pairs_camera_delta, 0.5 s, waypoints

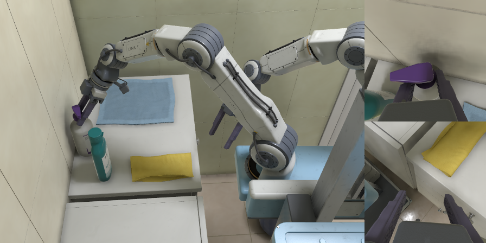R 120 53 1235, -39 81 43, -61 -58 53, 61. L -322 -13 1217, -54 71 46, -37 -69 62, 32. Camera 1049, 0 -67 -74

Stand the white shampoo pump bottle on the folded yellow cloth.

R: position x=+0 y=+0 z=+0 | L: position x=+8 y=-21 z=-26 rotation rx=-0.3 ry=-0.1 rz=+0.1 grip=-10
